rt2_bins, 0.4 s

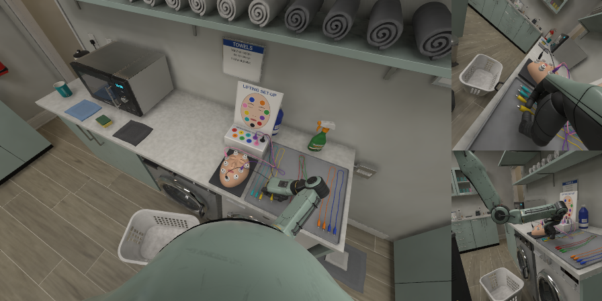R 503 -178 39, 7 1 -100, 40 92 4, 0, tips 22 43 128, 25 68 130, 8 54 76, -13 52 68. Base. Camera 105 7 911, 60 7 -80, 11 -99 0

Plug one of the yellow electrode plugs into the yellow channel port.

0 160 142 188 117 100 129 254 130 138 122 130 119 122 128 128 128 128 128 127 128 128 128
